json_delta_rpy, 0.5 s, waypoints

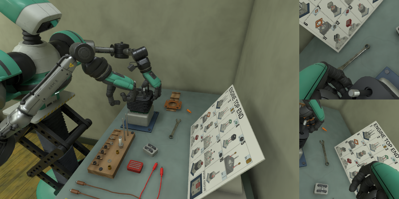R 505 -131 274, 0 -1 -100, 77 64 -1, 11, tips 18 28 107, 17 65 108, 6 43 75, -10 40 66, -22 39 60. L 514 151 157, -25 9 -96, -95 15 26, 33, tips 21 -19 124, 21 -69 127, 3 -66 125, -13 -62 121, -28 -59 109. Base. Camera 730 -597 582, -24 84 -49, 96 27 -1

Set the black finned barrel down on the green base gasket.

{"right": {"position": {"x": -0.8, "y": -0.4, "z": 1.1}, "rotation": {"roll": 0.5, "pitch": 0.1, "yaw": -0.1}, "thumb": {"thumb_x": 0.0, "thumb_y": -0.1, "thumb_z": 0.0}, "index": {"index_x": -0.2, "index_y": 0.1, "index_z": 0.0}, "middle": {"middle_x": 0.0, "middle_y": 0.0, "middle_z": 0.1}, "ring": {"ring_x": 0.0, "ring_y": 0.0, "ring_z": 0.1}, "little": {"little_x": 0.1, "little_y": 0.0, "little_z": 0.1}}, "left": {"position": {"x": -2.2, "y": -0.2, "z": -0.7}, "rotation": {"roll": -0.4, "pitch": 1.2, "yaw": 0.4}, "grip": 0.58, "thumb": {"thumb_x": -4.7, "thumb_y": 7.7, "thumb_z": 0.0}, "index": {"index_x": 0.0, "index_y": -14.7, "index_z": -2.0}, "middle": {"middle_x": 0.0, "middle_y": -16.7, "middle_z": -0.4}, "ring": {"ring_x": -0.1, "ring_y": -19.1, "ring_z": 0.1}, "little": {"little_x": 0.1, "little_y": -21.2, "little_z": 0.0}}, "base": {"forward": 0.2, "left": 0.2, "turn_left": 0.0}}
